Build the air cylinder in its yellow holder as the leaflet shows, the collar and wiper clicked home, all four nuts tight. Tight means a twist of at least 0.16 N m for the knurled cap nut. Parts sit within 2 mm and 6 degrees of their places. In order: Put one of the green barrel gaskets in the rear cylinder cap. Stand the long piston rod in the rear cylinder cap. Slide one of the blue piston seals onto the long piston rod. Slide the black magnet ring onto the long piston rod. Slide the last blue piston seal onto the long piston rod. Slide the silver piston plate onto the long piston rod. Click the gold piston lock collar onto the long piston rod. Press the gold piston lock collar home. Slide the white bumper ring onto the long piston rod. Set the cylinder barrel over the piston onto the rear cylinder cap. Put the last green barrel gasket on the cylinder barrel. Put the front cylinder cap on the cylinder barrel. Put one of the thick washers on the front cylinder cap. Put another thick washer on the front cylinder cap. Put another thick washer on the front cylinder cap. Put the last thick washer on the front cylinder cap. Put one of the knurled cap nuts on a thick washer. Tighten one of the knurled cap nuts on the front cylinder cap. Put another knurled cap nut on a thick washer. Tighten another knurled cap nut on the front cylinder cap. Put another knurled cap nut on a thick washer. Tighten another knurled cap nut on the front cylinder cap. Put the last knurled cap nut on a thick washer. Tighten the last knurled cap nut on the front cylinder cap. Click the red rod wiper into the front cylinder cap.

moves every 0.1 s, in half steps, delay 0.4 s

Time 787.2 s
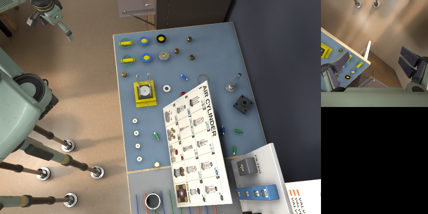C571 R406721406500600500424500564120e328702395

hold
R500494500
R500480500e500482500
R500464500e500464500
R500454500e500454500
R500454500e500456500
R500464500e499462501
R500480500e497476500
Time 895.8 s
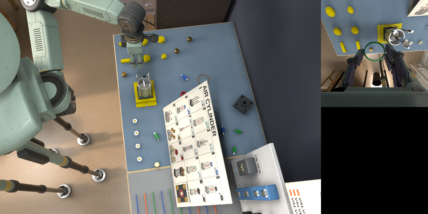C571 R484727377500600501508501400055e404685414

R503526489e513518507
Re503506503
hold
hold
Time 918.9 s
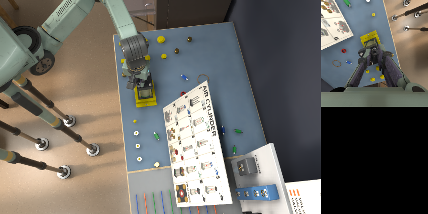C571 R484733356500600500403500525017e446691436

R501506501
R501512501
R500518500
R500520500
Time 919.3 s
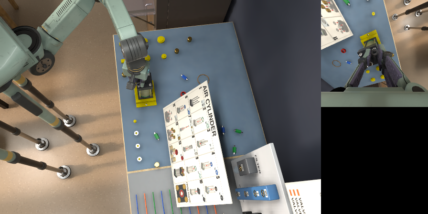C571 R484733357500600500403500526017e446691436

R500520500
R501514501
hold
hold
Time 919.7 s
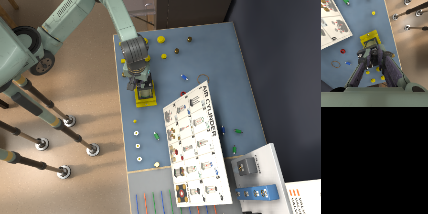C571 R485736357500600500403500526017e446692436

R500500503500500500514
R500500503500500500507
hold
hold
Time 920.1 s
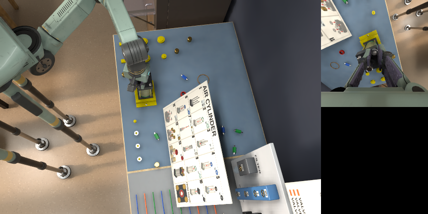C571 R485738357500600500403500526017e446693437

R500500497
hold
hold
hold
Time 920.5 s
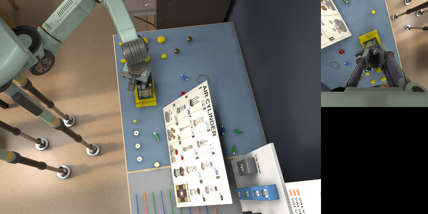C571 R485738357500600500403500525024e446693437

R500474500
R500452497500500500509
R496466473500506500500
R494504446500514500500
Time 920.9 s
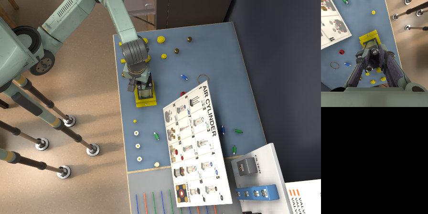C571 R485738357500600500403500526024e446693437

R494534426500520500500
R493550419500522500500
R491556418500522500500
R493556419499522499500
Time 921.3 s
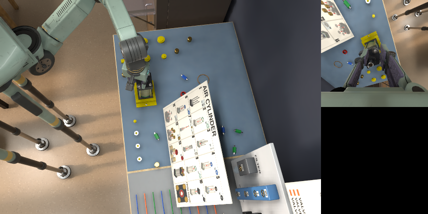C571 R484732351500600500405500530033e449690432

R491556418499522499500
R491558418497522500500
R493558425500520500500
R494562432500518500500
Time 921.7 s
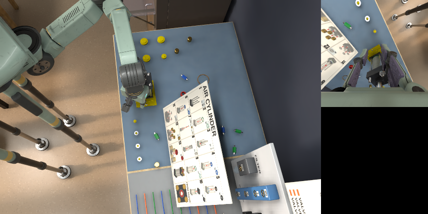C571 R483743335500600501411500545033e458694420

R497554458499512499500
R498544482
R499524499
R500508500
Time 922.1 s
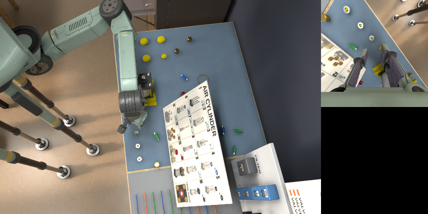C571 R481756318500600501418499557033e466699407

hold
hold
R500522503
R499544501
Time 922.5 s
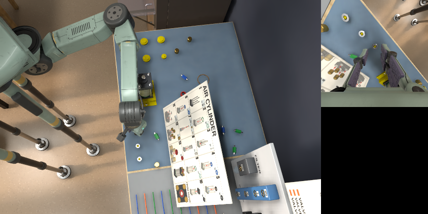C571 R481762316501600500419500559033e467702405

R500552500
R500542500499500501478
R500528500
R500512500500500500500
R500502500
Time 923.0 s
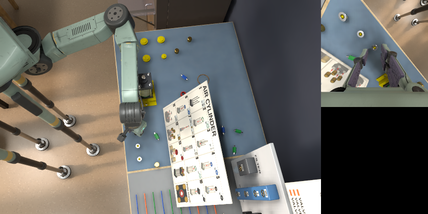C571 R481768316500600500419500559033e468706406

hold
hold
R500488500
R500470500
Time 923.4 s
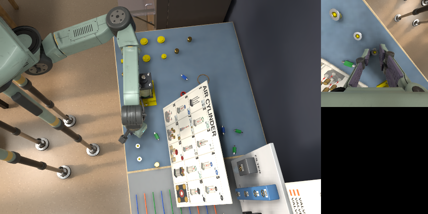C571 R481773316500600500419500559018e469707406

R500438503
R501410507500502500500
R504390516500504500500e486460509
R507388524501504501500
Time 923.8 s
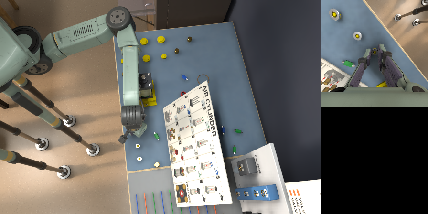C571 R481770316500600500419500559017e468706406

R510390538501508501500
R513398552501512501500
R517414571500514500500
R523430585500516500500
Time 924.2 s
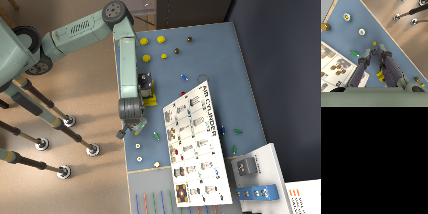C571 R481752318500600499421501561017e465698408

R526452599501520501500
R527468606501522501500
R530478612501522501500
R530486612503524500500e451496567
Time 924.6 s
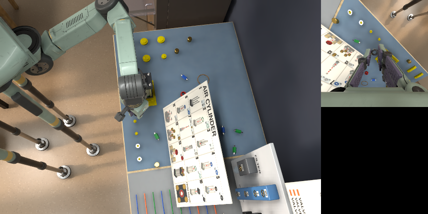C571 R485730333501600499427501568017e459692417

R527502609501522499500e449498565
R523520596501520499500e451500558
R517538562500512500500e462500541
R509548528501506501500e479500521
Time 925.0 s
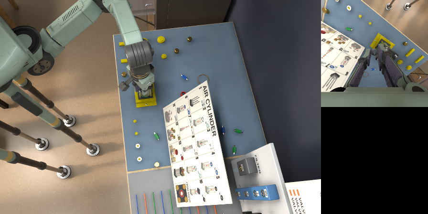C571 R490725353500600499438500578017e451694431

R501532504e494506509
hold
hold
R500500500
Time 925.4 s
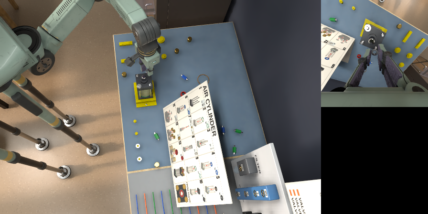C571 R494731370500600500448500585017e443694440

hold
hold
R501500501
R501502501
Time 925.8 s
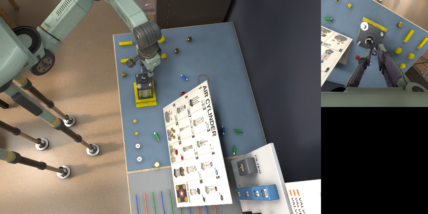C571 R494733370500600500448500585017e443695441

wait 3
R500502497
R500506497
R500512497
R500516500
R500518500
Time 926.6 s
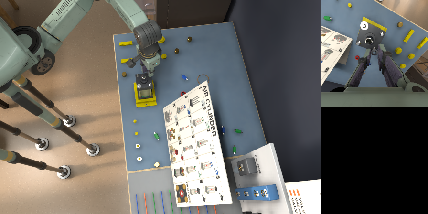C571 R494733370500600500448500585017e443695441

R500516500
R500510500
hold
hold
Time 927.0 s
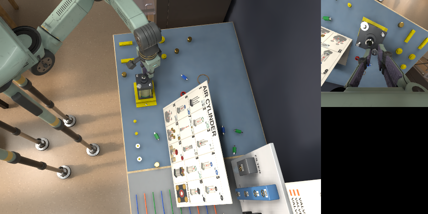C571 R494736370500600500448500585017e444696441

hold
R500500500500500500514
R500500500500500500507
hold
hold
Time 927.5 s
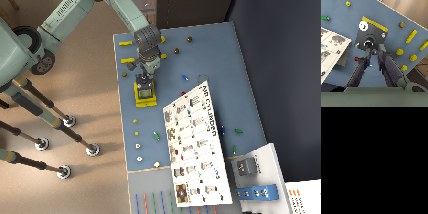C571 R494738370500600500448500585017e444697441

hold
hold
R500474500
R499448496500498500509
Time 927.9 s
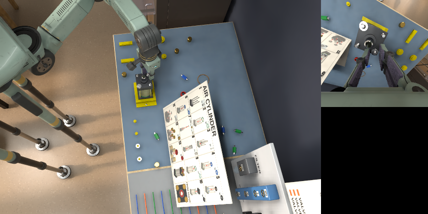C571 R494738370500600500448500585025e444697441

R496426479500492500500
R493428459500484500500
R488466429500474500500
R483510404500464500500
R481540394500460500500
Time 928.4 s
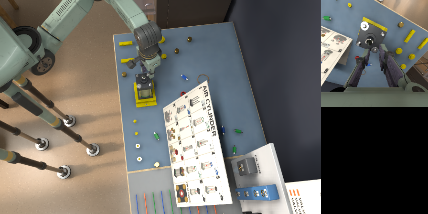C571 R494731369500600500447500585028e444692439

R480548393500458500500e549510439
R481548397500460500500e552518436
R483548395499460499500e546514430
R483548393499458499500e548524423
